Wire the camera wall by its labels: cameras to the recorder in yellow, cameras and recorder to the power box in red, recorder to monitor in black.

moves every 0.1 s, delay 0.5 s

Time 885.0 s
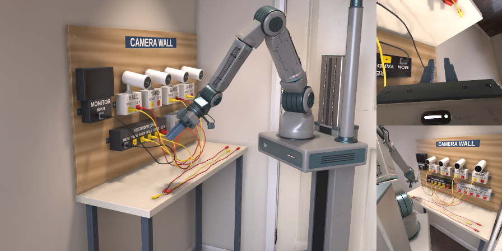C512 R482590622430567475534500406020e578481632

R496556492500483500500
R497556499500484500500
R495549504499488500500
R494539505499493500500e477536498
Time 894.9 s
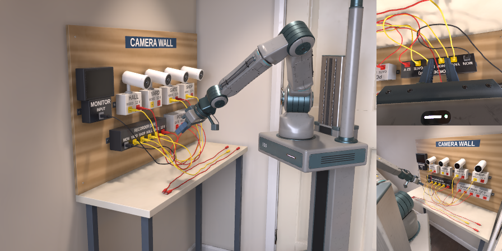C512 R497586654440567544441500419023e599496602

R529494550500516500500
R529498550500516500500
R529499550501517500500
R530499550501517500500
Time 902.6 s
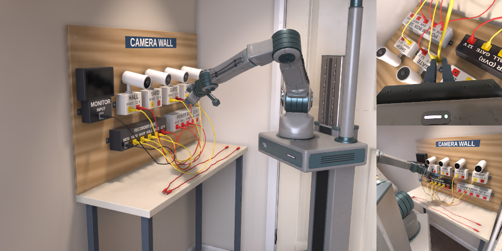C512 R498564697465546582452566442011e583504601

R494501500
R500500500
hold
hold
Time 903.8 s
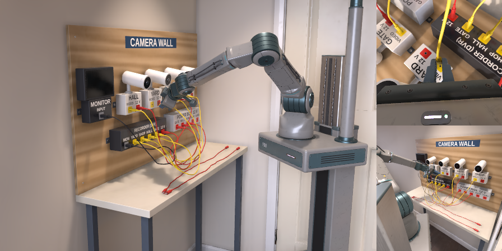C512 R472568694456546577468572438011e568508608

R492500504
R490500505
R488499505
R488499505501498501500
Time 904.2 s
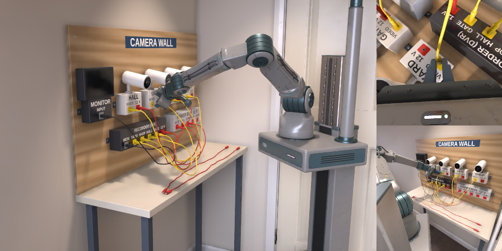C512 R467567697456546577468572438011e564508610

R491499504
hold
hold
R497499502
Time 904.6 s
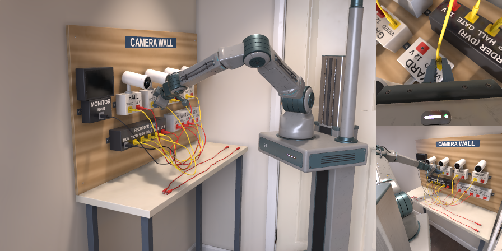C512 R465567698457547577467572439011e562508613

R501499500
R502499500
R502499499
hold
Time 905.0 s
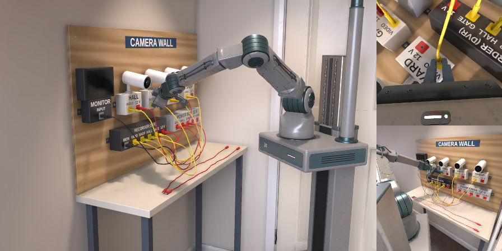C512 R464567698457547577468572439011e562509613

hold
R502499500500501500514
hold
hold
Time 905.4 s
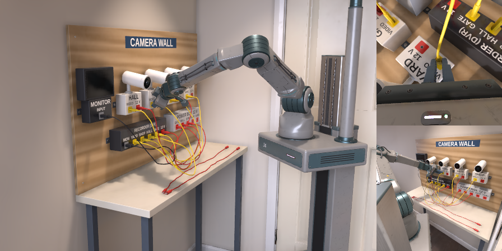C512 R465567698455546577468572438011e563509611

hold
hold
R500500500
hold
hold
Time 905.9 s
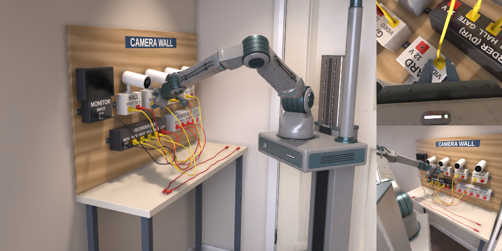C512 R465567698456546577467572439025e563509611

hold
R514497489
R530494480
R545497481499504503500
R551503491497509506500
R554508498496511507500
R556510501496512507500
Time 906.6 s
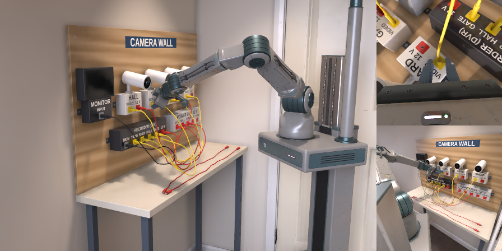C512 R466567697456546577467572439025e565508610

R556510506496514508500
R553511513496515509500e521504488
R549511522496515509500
R545511531495515509500
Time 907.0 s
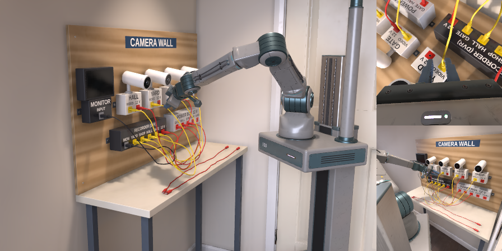C512 R485567691459545579459568440025e580507600

R539511538495516509500
R533510544495516509500
R528509546495515509500
R527509546495515509500
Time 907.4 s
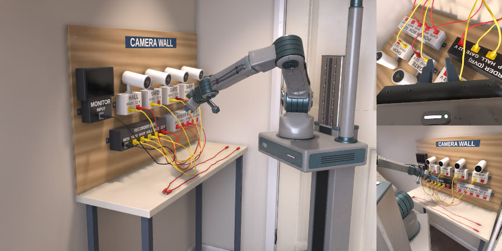C512 R508572694469546583439558446025e590510595

R527509545495516509500
R527509545496516509500
R527509546496515510500
R528509546495515510500
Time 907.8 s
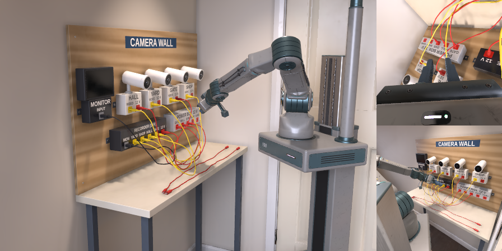C512 R524576711482549586421545458025e581510598

R528510546495515509500
R528510546495515509500
R527510546496514509500
R527510546496514509500
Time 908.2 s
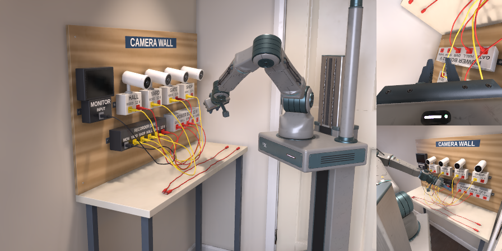C512 R536580731495553585408531476025e565507610

R526513546496513508500
R524518544496512508500
R518529539496511507500
R511538533497510506500
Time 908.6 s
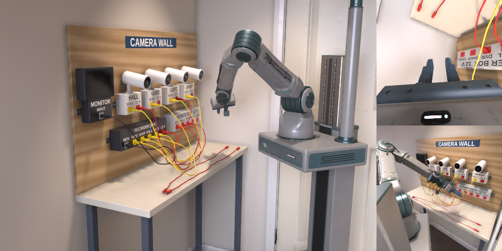C512 R548584751506559581401516496025e552502633

R503546523498506504500
R497550514
R492552508
R489552506
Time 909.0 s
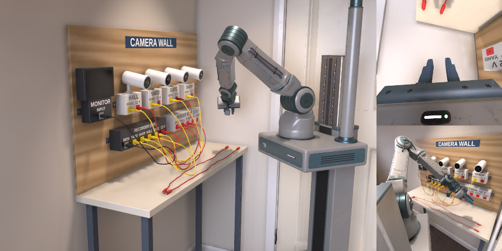C512 R558592771513564575401504514025e543500660

R489546505
R491536504
R495520502
hold
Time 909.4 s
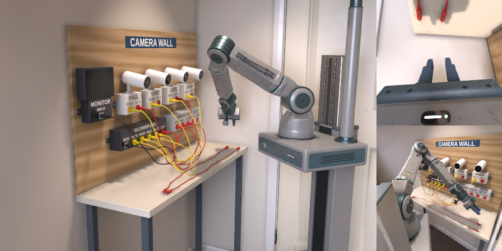C512 R559612780516567573402500522025e533515675

hold
R500499500
R500501501
R502509504500499500500e497510504
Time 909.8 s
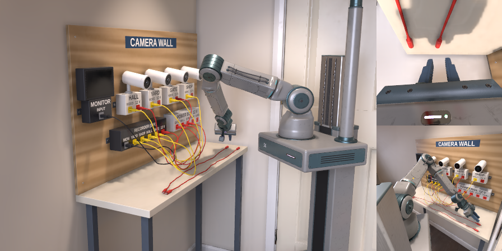C512 R555630782516567573402500522025e527530678

R503516507500498500500
R502518506
R501515503
R501509500
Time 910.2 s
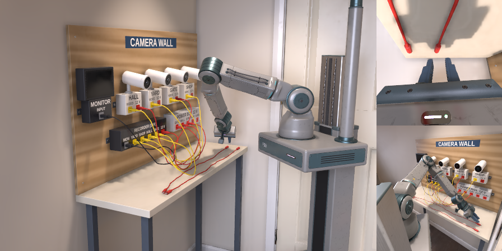C512 R555630782516567573402500521025e527530679

hold
hold
R500499500500500500475
hold
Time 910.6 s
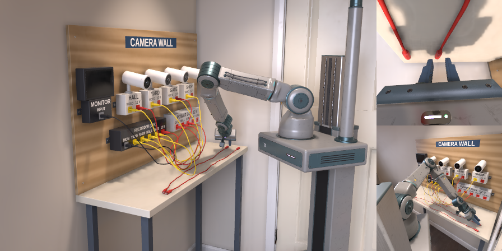C512 R555637784514567573402500520025e526537682

hold
hold
hold
hold
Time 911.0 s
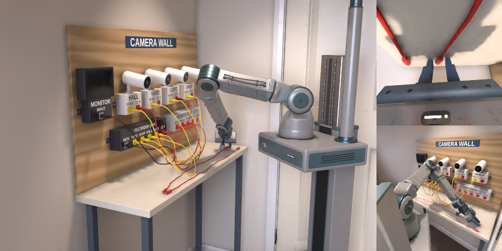C512 R556638784514567573402500520023e525537682

R496485501500499500500
R492470503500496500500
R491469503500491500500
R491476503500485500500
R491481503500482500500
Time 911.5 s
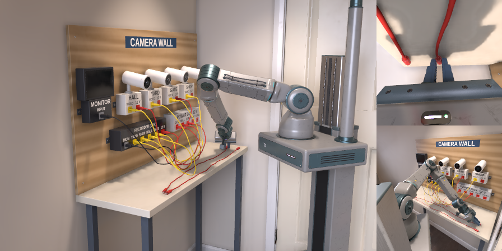C512 R556638784514567573402500520011e525537682

R492483502500482500500
R491485502500482500500
R490485502500482500500
R490486501500482500500e512483513
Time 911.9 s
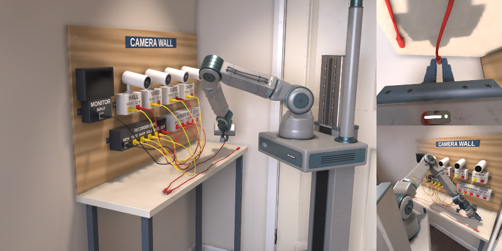C512 R552626785505567574400500507011e529525683

R491486500500482500500e512484513
R490487501500482500500e513485515
R490487502499482500500e514485516
R490487502499482501500e514486516
